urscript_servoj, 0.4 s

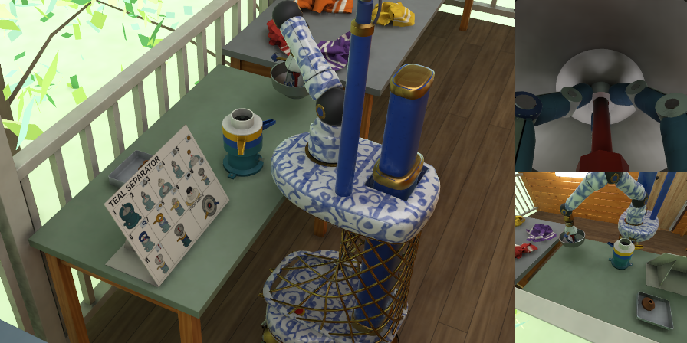R joints 26 55 -36 87 39 50 30, 404 -407 836, 1 -1 -100, -27 -96 1, 16, tips 0 -17 145, 14 8 145, -14 8 145. Torso joints 544. Base. Camera -616 1555 2242, 40 -66 -64, -85 -52 1
servoj([0.4619, 0.9651, -0.6237, 1.5188, 0.6785, 0.8646, 0.5240])
rq_move(226)
set_thumb([0.000, -0.017, 0.145])
set_index([0.014, 0.008, 0.145])
set_middle([-0.014, 0.008, 0.145])
set_torso([0.544])
set_base([0.000, 0.000, 0.0000])

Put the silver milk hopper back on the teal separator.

servoj([0.2425, 0.7309, -0.6971, 1.7861, 0.6081, 0.8435, 0.6268])
rq_move(218)
set_thumb([0.000, 0.011, 0.127])
set_index([-0.019, -0.011, 0.117])
set_middle([0.019, -0.011, 0.117])
set_base([0.000, 0.000, 0.0002])
